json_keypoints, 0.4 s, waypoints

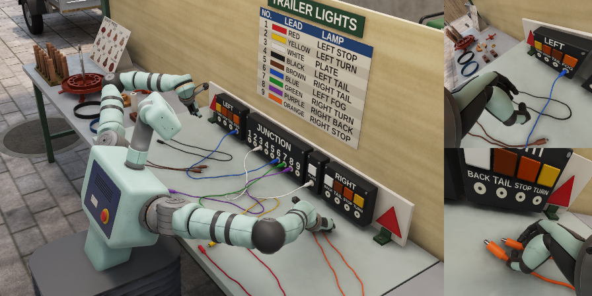R 641 -335 798, 23 43 -87, 88 -47 0, 9, tips 15 24 90, 15 55 91, 5 37 62. L 539 312 992, 33 -30 -90, -16 -95 26, 12, tips 15 -22 90, 14 -57 91, 5 -37 62. Base. Camera -392 -1303 1918, 47 73 -50, 84 -54 0
{"right": {"points": [613.3, -385.6, 902.8, 628.5, -327.7, 797.7, 653.9, -341.4, 797.9], "thumb": [14.5, 24.4, 89.8], "index": [14.6, 55.1, 91.2], "middle": [4.8, 36.7, 62.0]}, "left": {"points": [500.0, 348.0, 1099.5, 536.7, 296.8, 996.1, 541.9, 327.5, 987.8], "thumb": [14.5, -21.8, 90.3], "index": [14.3, -56.7, 91.3], "middle": [5.2, -36.7, 62.2]}, "base": [0.0, 0.0, 0.000]}

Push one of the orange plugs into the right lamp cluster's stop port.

{"right": {"points": [613.6, -385.4, 900.4, 632.0, -329.3, 795.4, 651.2, -339.6, 795.5], "thumb": [14.5, 28.4, 90.8], "index": [15.8, 48.2, 91.6], "middle": [4.6, 36.7, 62.2]}, "left": {"points": [500.4, 347.9, 1099.6, 537.2, 296.9, 996.1, 542.3, 327.2, 987.9], "thumb": [14.7, -21.6, 90.4], "index": [14.2, -56.5, 91.3], "middle": [5.2, -37.0, 62.9]}}
